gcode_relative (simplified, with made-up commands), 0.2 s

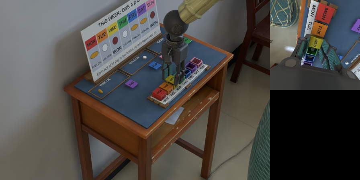R 595 -52 863, 0 0 -100, 100 6 0, 39. Camera -178 977 1929, 51 -55 -66, -74 -68 -1

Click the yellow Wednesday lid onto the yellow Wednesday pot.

G91 G1 X-0.1 Y-0.5 Z-6.2 A0.0 B0.0 C0.0 S29.3
